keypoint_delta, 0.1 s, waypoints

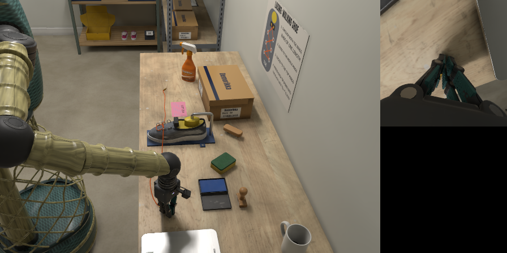R -47 1012 757, -1 100 0, -63 -1 -78, 6. Base. Camera 1032, 2 63 77, 100 -4 0

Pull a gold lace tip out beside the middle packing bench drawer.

R501500499507500513489500491 B500500500
